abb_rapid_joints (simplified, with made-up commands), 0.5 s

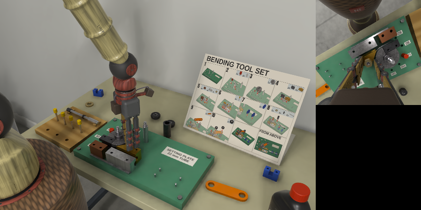R joints -1 -8 54 107 0 28 -170, 407 6 104, -2 0 -100, 16 99 -1, 37. Torso joints 277. Base. Camera -3 -655 754, 53 65 -55, 76 -65 -3
MoveAbsJ [-0.9,-7.9,54.3,107.3,-0.2,27.7,-169.9], v10, fine, tool0;
g_MoveTo 36.9;
Set_torso [277.0];
Set_base [0.0,0.0,0.0];

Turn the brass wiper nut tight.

MoveAbsJ [-0.8,-9.1,54.7,108.4,0.1,25.9,-170.0], v10, fine, tool0;
g_MoveTo 0.0;
